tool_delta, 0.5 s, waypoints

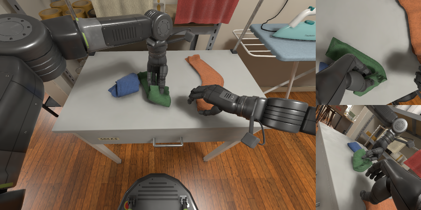R 141 376 254, -34 89 30, -67 -45 58, 40, tips 15 19 125, 21 74 125, 4 75 125, -13 75 122, -27 77 109. L 15 376 332, 3 70 -71, 2 -71 -70, 2, tips 14 -36 126, 20 -53 126, 4 -53 127, -13 -48 121, -28 -49 109. Base. Head 0 46. Camera 1251, 0 82 57, 100 0 0

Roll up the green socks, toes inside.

R500500500501500500500t500500499i500500500m500500500r500501500l500500500 L503478504487508493498t506461480i499523490m501513494r500500500l500499500 B500500500
